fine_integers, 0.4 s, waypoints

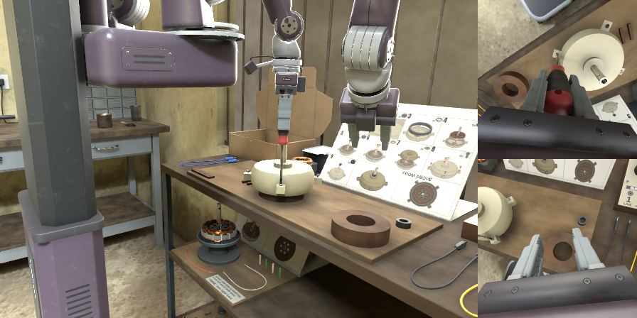R 388 -293 221, 58 28 -76, 45 -89 2, 46. L 353 -74 230, -1 0 -100, 65 76 0, 32. Base. Camera -242 -705 352, 57 78 -24, 81 -59 1
38816,-29320,22079,-27401,-6592,-10150,4604,35333,-7383,22982,-10895,-29368,3,3220,0,0,0

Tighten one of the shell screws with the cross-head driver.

38811,-29330,22080,-27401,-6592,-10153,4604,35274,-7494,22997,3731,-31166,-52,2245,13,15,-3
